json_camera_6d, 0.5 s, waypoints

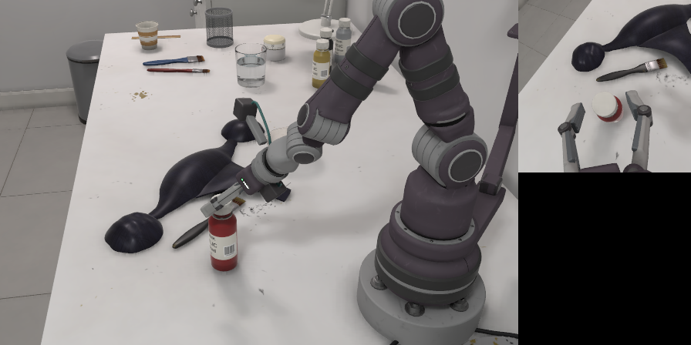R -49 36 801, -54 38 75, 61 -43 66, 54. Camera 594, 0 -84 -54
{"arm": {"position": [-0.049, 0.036, 0.801], "rotation": [-0.577, -0.817, 0.002, 0.613, -0.432, 0.662], "gripper": 0.054}}

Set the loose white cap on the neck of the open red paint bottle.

{"arm": {"position": [-0.027, -0.002, 0.755], "rotation": [-0.578, -0.816, 0.001, 0.612, -0.433, 0.662], "gripper": 0.054}}
